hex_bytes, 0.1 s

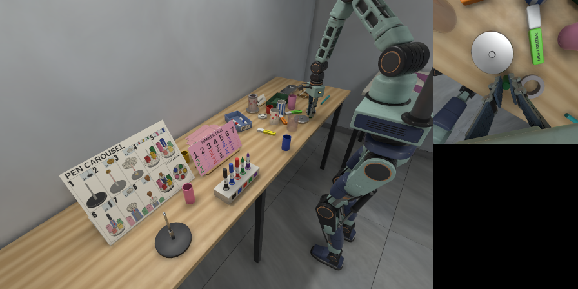R 513 697 1193, 1 100 0, -17 0 99, 16. Base. Camera 1491, -5 60 80, 100 8 0

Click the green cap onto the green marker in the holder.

8097F6793800800800FFF800800800
